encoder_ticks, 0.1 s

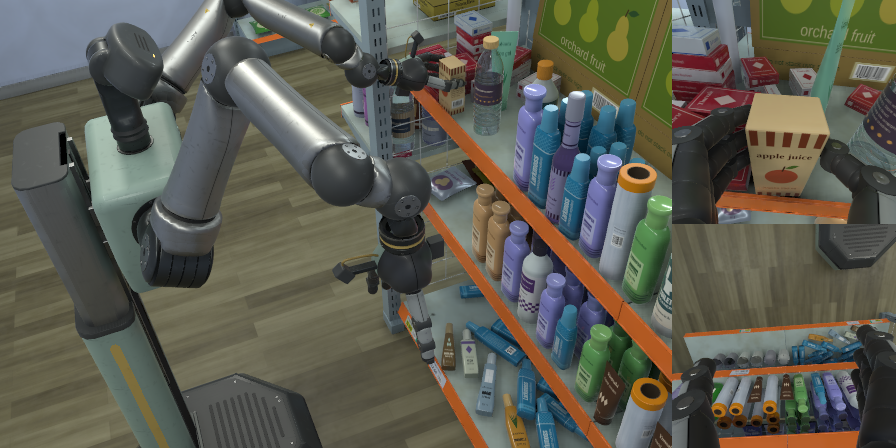R joints 153 -3 103 97 70 61 82, 370 -530 493, 0 0 -100, 0 100 0, 126, tips 0 -75 145, 23 74 147, 0 74 147, -23 74 147. L joints 127 25 -124 99 -46 -37 -110, 773 132 444, 94 3 -34, 3 -100 1, 50, tips 0 34 144, 23 -34 146, 0 -34 146, -23 -34 146. Torso joints 659. Camera 133 -1132 1240, 18 73 -66, 94 -33 -10
3788,2010,3224,3157,2839,2741,2980,126,0,-75,145,23,74,147,0,74,147,-23,74,147,3492,2333,639,3172,1521,1628,799,50,0,34,144,23,-34,146,0,-34,146,-23,-34,146,659

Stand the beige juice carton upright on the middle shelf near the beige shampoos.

3788,2010,3224,3157,2839,2741,2979,126,0,-75,145,23,74,147,0,74,147,-23,74,147,3493,2333,640,3172,1520,1629,799,36,0,13,139,23,-21,144,0,-21,144,-23,-21,144,659
